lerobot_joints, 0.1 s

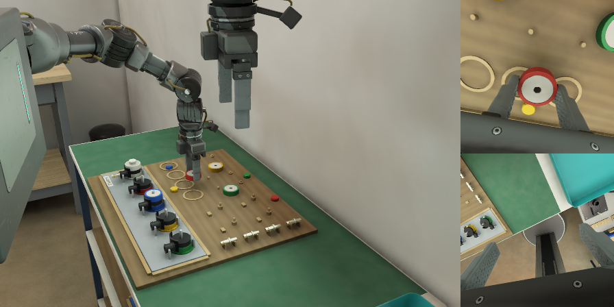R joints 151 -4 -135 103 -29 50 -160, 457 -31 1308, 0 0 -100, 0 -100 0, 110. L joints 75 62 -111 70 -56 4 -65, 459 593 881, 0 0 -100, 25 -97 0, 49. Torso joints 872. Base. Camera 317 -689 1539, 18 89 -42, 98 -21 -1
{"right_j1.pos": 150.7, "right_j2.pos": -3.5, "right_j3.pos": -134.7, "right_j4.pos": 103.0, "right_j5.pos": -28.6, "right_j6.pos": 49.7, "right_j7.pos": -160.1, "right_grip.pos": 100, "left_j1.pos": 75.3, "left_j2.pos": 62.3, "left_j3.pos": -111.2, "left_j4.pos": 70.3, "left_j5.pos": -55.6, "left_j6.pos": 4.4, "left_j7.pos": -65.0, "left_grip.pos": 44, "t1.pos": 872.3, "forward.pos": 0.0, "left.pos": 0.0, "turn_left.pos": 0.0}

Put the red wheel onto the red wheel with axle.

{"right_j1.pos": 150.7, "right_j2.pos": -3.5, "right_j3.pos": -134.7, "right_j4.pos": 103.0, "right_j5.pos": -28.6, "right_j6.pos": 49.7, "right_j7.pos": -160.2, "right_grip.pos": 100, "left_j1.pos": 76.7, "left_j2.pos": 71.1, "left_j3.pos": -110.0, "left_j4.pos": 83.6, "left_j5.pos": -57.4, "left_j6.pos": -0.6, "left_j7.pos": -62.5, "left_grip.pos": 32, "t1.pos": 872.3, "forward.pos": -0.2, "left.pos": 0.0, "turn_left.pos": 0.0}
